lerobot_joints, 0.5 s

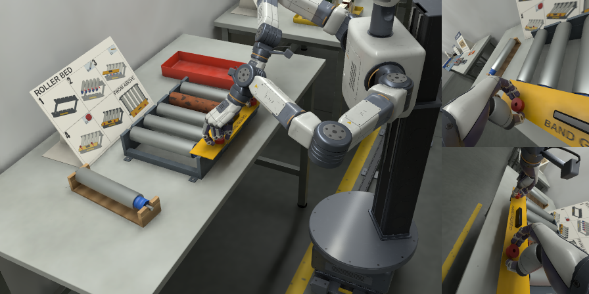R joints 116 31 -104 118 -100 54 -126, 469 9 109, 0 0 -100, 75 66 0, 36, tips 15 21 124, 24 72 125, 6 72 125, -9 39 63, -22 40 58. L joints 91 46 -78 106 58 -93 73, 595 214 108, 0 1 -100, -95 -30 0, 37, tips 15 -21 124, 24 -72 125, 6 -73 125, -9 -40 65, -21 -38 58. Torso joints 568. Base. Camera 630 1476 1032, -2 -80 -60, -100 7 -5
{"right_j1.pos": 116.0, "right_j2.pos": 30.7, "right_j3.pos": -104.4, "right_j4.pos": 118.3, "right_j5.pos": -99.9, "right_j6.pos": 53.9, "right_j7.pos": -126.3, "right_grip.pos": 38, "right_thumb_x.pos": 15.1, "right_thumb_y.pos": 20.8, "right_thumb_z.pos": 124.4, "right_index_x.pos": 24.1, "right_index_y.pos": 71.8, "right_index_z.pos": 125.0, "right_middle_x.pos": 6.4, "right_middle_y.pos": 72.4, "right_middle_z.pos": 125.1, "right_ring_x.pos": -9.3, "right_ring_y.pos": 39.4, "right_ring_z.pos": 63.5, "right_little_x.pos": -21.8, "right_little_y.pos": 39.6, "right_little_z.pos": 58.4, "left_j1.pos": 90.9, "left_j2.pos": 46.2, "left_j3.pos": -78.1, "left_j4.pos": 106.0, "left_j5.pos": 57.9, "left_j6.pos": -92.6, "left_j7.pos": 72.9, "left_grip.pos": 38, "left_thumb_x.pos": 15.3, "left_thumb_y.pos": -20.8, "left_thumb_z.pos": 124.2, "left_index_x.pos": 24.0, "left_index_y.pos": -72.2, "left_index_z.pos": 125.2, "left_middle_x.pos": 5.9, "left_middle_y.pos": -72.5, "left_middle_z.pos": 125.3, "left_ring_x.pos": -9.4, "left_ring_y.pos": -40.1, "left_ring_z.pos": 64.9, "left_little_x.pos": -20.7, "left_little_y.pos": -38.3, "left_little_z.pos": 57.8, "t1.pos": 567.7, "forward.pos": 0.0, "left.pos": 0.0, "turn_left.pos": 0.0}

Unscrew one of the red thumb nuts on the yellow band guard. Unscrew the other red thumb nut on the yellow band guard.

{"right_j1.pos": 121.3, "right_j2.pos": 13.7, "right_j3.pos": -106.0, "right_j4.pos": 114.5, "right_j5.pos": -99.9, "right_j6.pos": 84.6, "right_j7.pos": -66.6, "right_grip.pos": 37, "right_thumb_x.pos": 15.8, "right_thumb_y.pos": 20.4, "right_thumb_z.pos": 124.2, "right_index_x.pos": 23.3, "right_index_y.pos": 72.6, "right_index_z.pos": 124.6, "right_middle_x.pos": 5.5, "right_middle_y.pos": 72.9, "right_middle_z.pos": 125.3, "right_ring_x.pos": -10.3, "right_ring_y.pos": 40.4, "right_ring_z.pos": 66.4, "right_little_x.pos": -20.8, "right_little_y.pos": 38.6, "right_little_z.pos": 59.4, "left_j1.pos": 85.8, "left_j2.pos": 54.0, "left_j3.pos": -71.2, "left_j4.pos": 98.0, "left_j5.pos": 86.1, "left_j6.pos": -68.7, "left_j7.pos": 5.9, "left_grip.pos": 38, "left_thumb_x.pos": 15.5, "left_thumb_y.pos": -20.1, "left_thumb_z.pos": 123.8, "left_index_x.pos": 24.0, "left_index_y.pos": -72.0, "left_index_z.pos": 125.2, "left_middle_x.pos": 5.9, "left_middle_y.pos": -72.3, "left_middle_z.pos": 125.3, "left_ring_x.pos": -9.5, "left_ring_y.pos": -40.1, "left_ring_z.pos": 65.2, "left_little_x.pos": -20.9, "left_little_y.pos": -39.2, "left_little_z.pos": 59.2, "t1.pos": 566.1, "forward.pos": -0.2, "left.pos": 0.0, "turn_left.pos": 0.0}
